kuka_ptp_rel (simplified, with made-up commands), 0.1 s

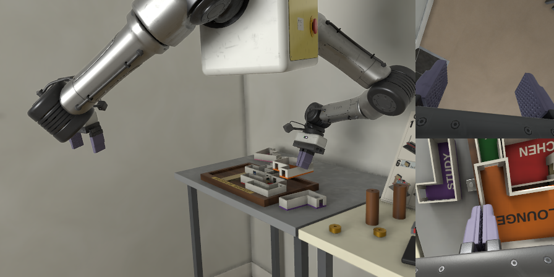R joints -55 0 45 119 -116 82 -103, 15 -399 99, 24 39 -89, 85 -53 0, 2. L joints 54 11 -61 77 56 -91 134, 561 1 233, 0 -16 -99, -98 18 -3, 94. Torso joints 686. Base. Camera -282 861 462, 45 -87 -20, -89 -44 -6

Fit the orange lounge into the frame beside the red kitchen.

R: GRIP(0.3)
